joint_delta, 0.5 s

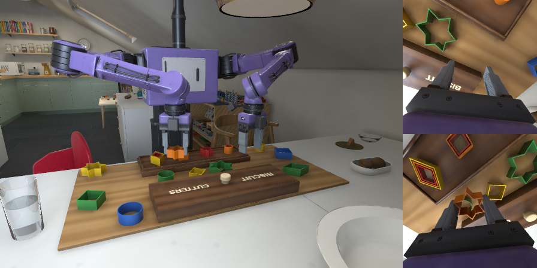R joints 99 44 71 114 63 90 -110, 442 -134 103, 1 0 -100, 46 89 0, 54. L joints 105 33 62 99 77 82 -127, 498 117 100, 0 0 -100, -26 97 0, 64. Torso joints 703. Base. Camera 1150 -332 366, -89 36 -27, 37 93 1

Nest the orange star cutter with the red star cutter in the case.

R475315534526488505546498 L492588466377520506478500 T501 B500500500
